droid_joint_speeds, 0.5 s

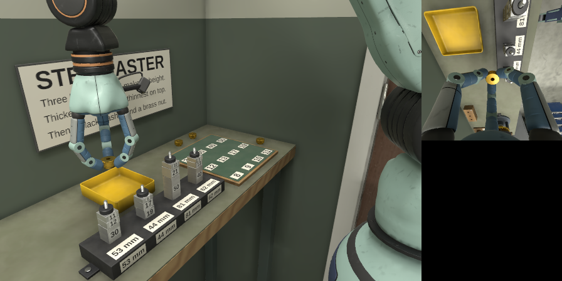R joints -26 18 100 -4 56 -117, 425 213 132, 0 0 -100, -82 57 0, 19, tips 0 -16 146, 15 9 146, -16 9 145. Torso joints 271. Base. Camera 12 482 354, 54 -75 -38, -82 -58 -1

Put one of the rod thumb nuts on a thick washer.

[0.02, -0.19, 0.39, -0.01, -0.22, -1.36, 0.97, 0.000, 0.000, 0.000, 0.000, 0.000, 0.000, 0.000, 0.000, 0.000, 0.000, 0.000, 0.000, 0.000]
